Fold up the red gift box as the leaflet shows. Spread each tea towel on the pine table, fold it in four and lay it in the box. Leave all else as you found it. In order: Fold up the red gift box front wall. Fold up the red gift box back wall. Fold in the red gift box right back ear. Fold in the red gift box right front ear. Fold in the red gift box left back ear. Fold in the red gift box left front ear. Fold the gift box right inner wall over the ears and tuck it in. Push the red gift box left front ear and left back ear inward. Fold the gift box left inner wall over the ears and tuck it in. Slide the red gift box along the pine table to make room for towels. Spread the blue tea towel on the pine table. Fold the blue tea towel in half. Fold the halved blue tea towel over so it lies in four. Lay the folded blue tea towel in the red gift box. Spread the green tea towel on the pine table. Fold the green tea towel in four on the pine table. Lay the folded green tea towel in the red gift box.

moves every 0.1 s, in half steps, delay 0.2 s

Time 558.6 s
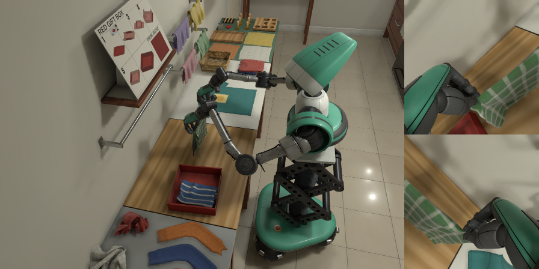C543 R489769601501600500400501509000t516540625i522553627m505552626r487547622l473549609e579757639 L475769551500600500590500457000t514457624i522450626m503449626r487453622l472451610e536759475

R510516498 L511518496
R518524497500500503500 L518524494
R524526494 L525524492500500503500
R531528492502500504500 L531528492502500507500
R535530490504500508500 L533530489504500508500
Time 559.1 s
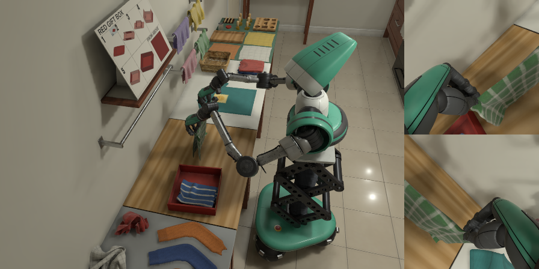C543 R491773601500600500400500509000t516540625i522553627m505552626r487547622l473549609e583760641 L478773550500600500591500457000t514457624i522450626m503449626r487453622l472451610e538762472

R535534490504500511500 L532534490502500510500
R531538492504500511500 L529536490502498513500
R526540493504500511500 L526538493502500513500
R525540492504500511500 L525540492504500511500
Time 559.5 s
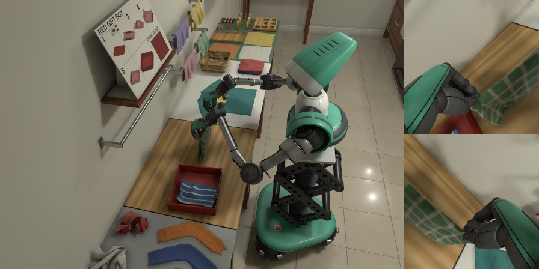C543 R498780599493600502401493509000t516540625i522553627m505552626r487547622l473549609e590766644 L484780549493600501590507458000t514457624i522450626m503449626r487453622l472451610e543767465

R525538492502500513500 L526540491504500511500
R528538492502500513500 L529538490502500513500
R531536492502500513500e540512515 L531536492502500513500
R533536491505500512500 L531536492504500514500
